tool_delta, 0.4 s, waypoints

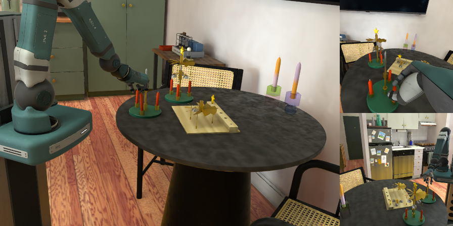R -111 426 1351, -8 81 58, 98 -5 21, 7, tips 15 30 124, 17 61 124, 6 44 74. Base. Camera 1296, 2 36 93, 100 -5 0

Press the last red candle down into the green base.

R486500515500499501503t500500500i497507501m500500500 B500500500
